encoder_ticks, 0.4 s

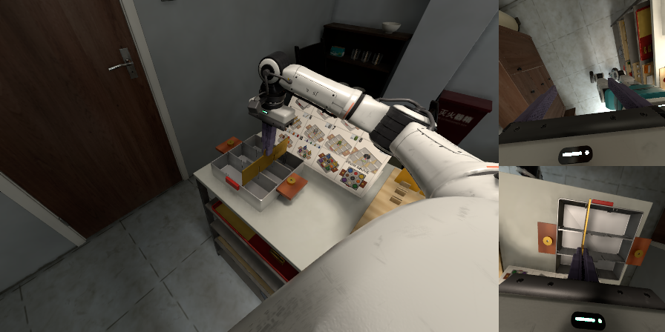R joints 64 52 -53 81 -109 102 -80, 520 -381 146, 0 0 -100, 98 21 0, 3. L joints -1 130 40 101 -40 111 -144, 301 321 496, 0 0 -100, 0 -100 0, 128. Torso joints 403. Base. Head -34 45. Camera 137 -46 574, 59 -40 -70, -57 -82 0
2773,2635,1444,2970,810,3211,1138,3,2035,3524,2503,3192,1592,3307,405,128,403,0,0,2048,1656,2557

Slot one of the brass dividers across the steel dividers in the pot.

2739,2634,1433,2962,797,3167,1133,0,2036,3523,2503,3192,1592,3308,406,128,403,0,0,2048,1657,2557
